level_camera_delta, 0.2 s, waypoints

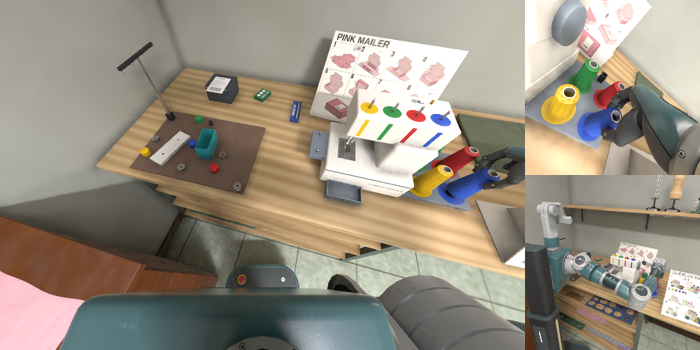R 612 418 245, 0 100 0, 27 0 96, 37, tips 15 19 124, 24 71 125, 6 70 125, -10 43 56, -22 42 51. Base. Head 0 59. Camera 542, 0 86 52, 100 0 0

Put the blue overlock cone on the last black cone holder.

R500515500500500500485t502515497i499493499m500494499r500500500l500500500 B500500500
